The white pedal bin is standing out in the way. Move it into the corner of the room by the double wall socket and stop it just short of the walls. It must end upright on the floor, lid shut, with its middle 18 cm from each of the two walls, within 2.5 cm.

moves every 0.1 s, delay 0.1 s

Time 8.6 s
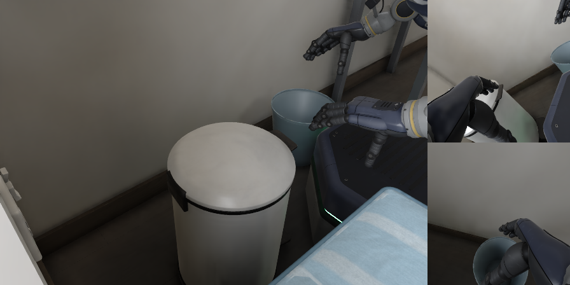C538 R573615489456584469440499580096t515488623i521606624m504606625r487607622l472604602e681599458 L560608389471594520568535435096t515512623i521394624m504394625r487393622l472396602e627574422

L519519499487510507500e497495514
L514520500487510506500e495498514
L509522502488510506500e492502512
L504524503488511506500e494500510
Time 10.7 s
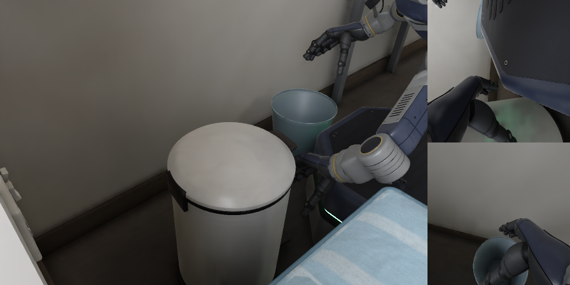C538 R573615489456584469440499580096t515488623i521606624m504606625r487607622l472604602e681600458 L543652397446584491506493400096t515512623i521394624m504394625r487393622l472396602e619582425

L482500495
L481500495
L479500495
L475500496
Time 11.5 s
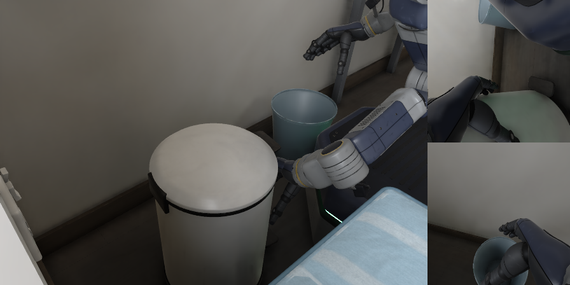C538 R573615489456584469440499580096t515488623i521606624m504606625r487607622l472604602e681599458 L523652394446584491505493400096t520515622i521394624m504394625r488393622l473395602e609593417

L452499496501501500500t492496501
L451499496501502500500t491495501
L451499497t491495501
L452499498501502501500t491494501
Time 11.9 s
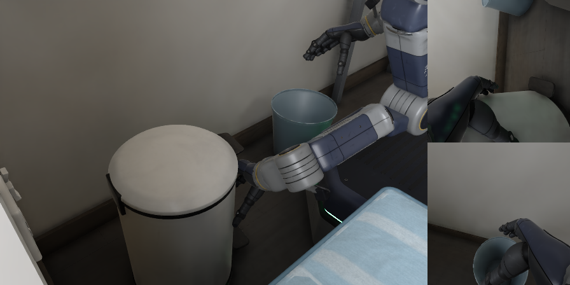C538 R573615489456584469440499580096t515488623i521606624m504606625r487607622l472604602e681599458 L503653392446584492504493400096t518515622i521394624m504394625r488393622l472395602e595601409

L454499498t491494501
L456499498500502501500t490493501
L461499499
L467499499t491492502
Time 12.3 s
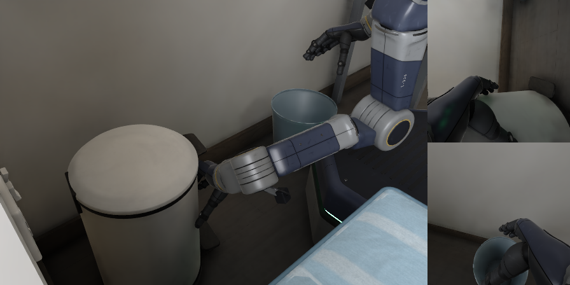C538 R573615489456584469440499580096t515488623i521606624m504606625r487607622l472604602e681599458 L485653392445583493503493400096t516514622i521394624m504394625r488393622l472395602e579605402

L473498500501501500500
L478498500t492492501
L483498500l499502501
L487498500t492492501
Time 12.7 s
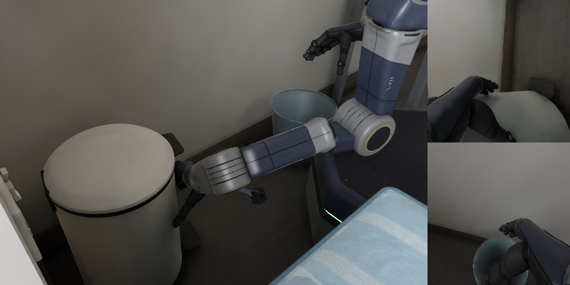C538 R573615489456584469440499580096t515488623i521606624m504606625r487607622l472604602e681599458 L475653392446584494502494400096t515514622i521394624m504394625r488393622l472395602e569606399

L492498500t492492501
Ll499501501
Lt493492501
hold
Lt493492501l500503502
Lt493493501
Lt493494500
Ll500503502
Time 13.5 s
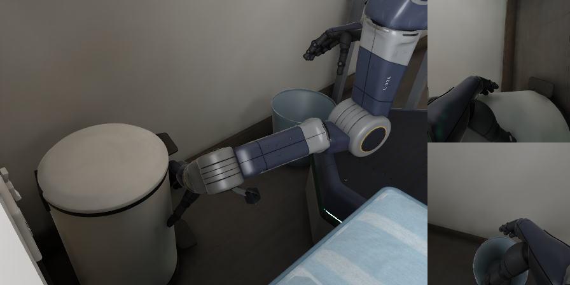C538 R573615489456584469440499580096t515488623i521606624m504606625r487607622l472604602e681599458 L473653392446584494502494400096t515512623i521394624m504394625r488393622l472395602e567605398

L498499499
Lt490495500
hold
Lt491495500
L503498501t493495501
L513497503
L525493506t495496500l499500500
L536488508t502501500l500498499
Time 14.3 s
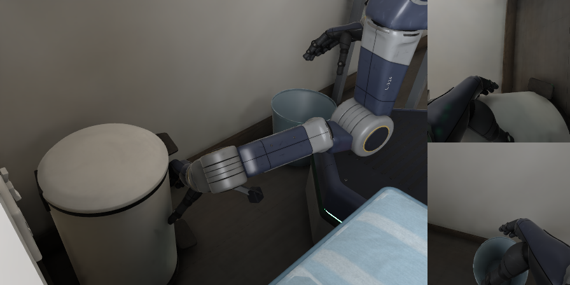C538 R573616489456584469440499580096t515488623i521606624m504606625r487607622l472604602e681599458 L475652392445583494502494400096t509508623i521394624m504394625r488393622l472398604e569606399

L539483508t506505500
L536482507t506505500
L528484506t504503500
L520489504
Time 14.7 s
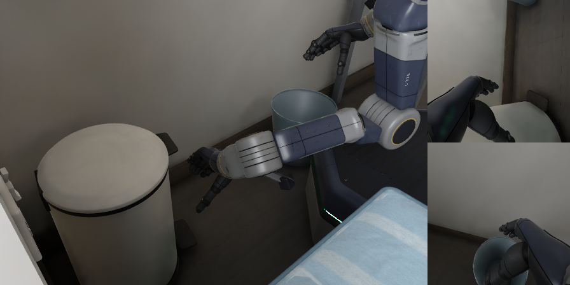C538 R573615489456584469440499580096t515488623i521606624m504606625r487607622l472604602e681599458 L491646396445583494502494400096t513511623i521394624m504394625r488393622l472396603e584604403

L512494502
hold
hold
hold
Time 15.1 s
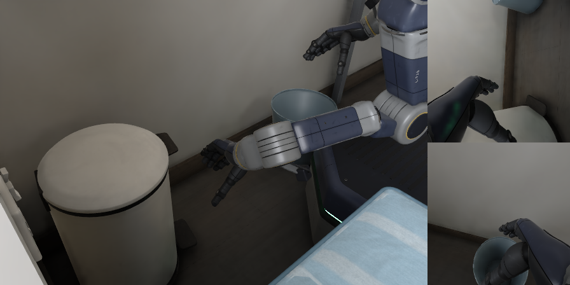C538 R573615489456584469440499580096t515488623i521606624m504606625r487607622l472604602e681599458 L497642397445583494502494400096t515512623i521394624m504394625r488393622l472396602e589603405

hold
hold
hold
hold
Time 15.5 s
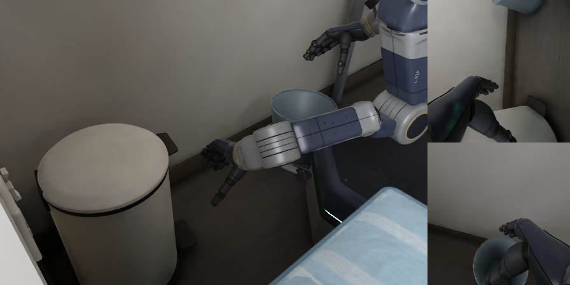C538 R573615489456584469440499580096t515488623i521606624m504606625r487607622l472604602e681599458 L496642397445584494502494400096t515512623i521394624m504394625r488393622l472396602e589603405

hold
hold
hold
hold
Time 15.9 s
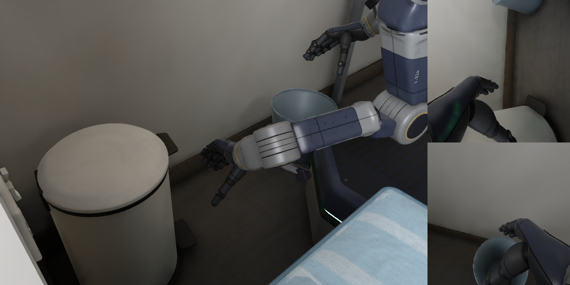C538 R573615489456584469440499580096t515488623i521606624m504606625r487607622l472604602e681599458 L496642397445584494502494400096t515512623i521394624m504394625r488393622l472396602e589603405

done
